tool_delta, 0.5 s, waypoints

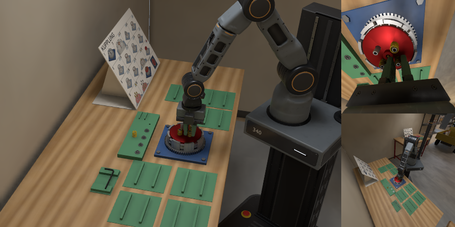R 106 1004 1370, 1 100 0, 98 -1 -21, 17. Base. Camera 1088, 2 56 83, 100 -4 0

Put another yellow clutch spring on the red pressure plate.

R500500500500500500515 B500500500
